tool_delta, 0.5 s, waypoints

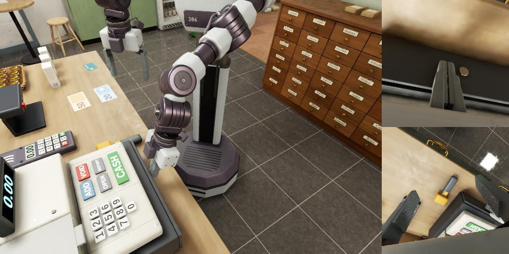R -200 366 632, 0 100 0, 97 0 -24, 104. L -117 556 368, -32 93 -18, 50 1 -86, 0. Camera 606, 0 69 72, 100 0 0

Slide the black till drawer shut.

R500501500 L499500498500500500501
